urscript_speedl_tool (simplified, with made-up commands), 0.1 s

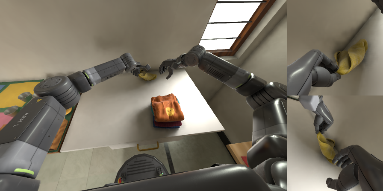R 138 394 503, -8 99 11, -60 -14 79, 40, tips 15 19 124, 21 75 125, 4 74 125, -12 75 122, -28 77 109. L -45 442 567, -2 99 17, -22 16 -96, 0, tips 16 -43 124, 22 -56 127, 5 -41 122, -13 -46 122, -28 -49 109. Base. Head -8 48. Camera 1381, 0 77 64, 100 0 0

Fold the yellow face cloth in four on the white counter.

right: speedl(in_tool([0.000, 0.000, 0.000, 0.00, 0.00, 0.00]), a=5)
right: rq_move(149)
right: set_thumb([0.000, 0.000, 0.000])
right: set_index([0.000, 0.000, 0.000])
right: set_middle([0.000, 0.000, 0.000])
right: set_ring([0.000, 0.000, 0.000])
right: set_little([0.000, 0.000, 0.000])
left: speedl(in_tool([-0.017, 0.020, -0.039, 0.09, -0.05, 0.05]), a=5)
left: rq_move(255)
left: set_thumb([0.000, 0.000, 0.000])
left: set_index([0.000, 0.000, 0.000])
left: set_middle([0.000, 0.000, 0.000])
left: set_ring([0.000, 0.000, 0.000])
left: set_little([0.000, 0.000, 0.000])
set_base([0.000, 0.000, 0.00])
set_head([0.00, 0.00])
